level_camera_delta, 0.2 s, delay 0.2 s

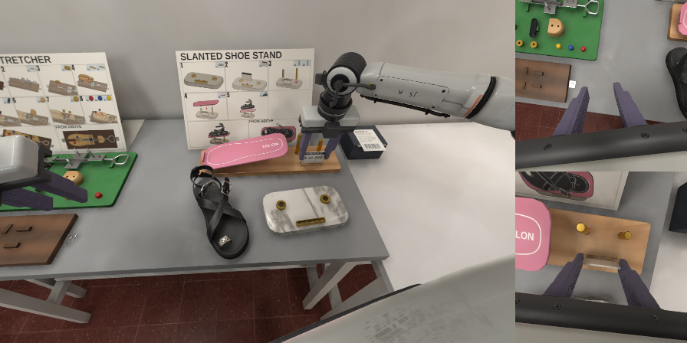R 167 431 456, -1 99 17, 100 0 5, 63. L -349 313 216, -12 93 36, 95 0 31, 45. Head -18 48. Camera 492, 0 74 67, 100 0 0

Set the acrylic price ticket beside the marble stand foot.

R491473450500496500492 L500500500
